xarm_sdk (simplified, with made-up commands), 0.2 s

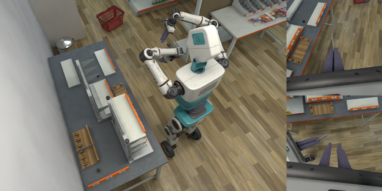R 523 -23 496, 13 32 -94, 92 -40 -1, 20. L 446 35 361, 59 16 -79, 26 -96 0, 2. Base. Camera -523 827 1709, 46 -29 -84, -54 -84 -1
right.set_servo_cartesian([523.4, -23.1, 496.2, -179.4, -20.1, 66.4])
right.set_gripper_position(130)
left.set_servo_cartesian([446.0, 34.6, 360.9, -180.0, -37.9, 15.2])
left.set_gripper_position(14)
base.move(0.0, 0.0, 0.0)

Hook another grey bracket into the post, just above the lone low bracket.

right.set_servo_cartesian([522.7, -22.8, 496.7, -179.5, -20.2, 66.4])
left.set_servo_cartesian([445.3, 34.8, 361.5, -180.0, -38.1, 15.3])
left.set_gripper_position(2)
base.move(59.3, 3.1, 5.8)
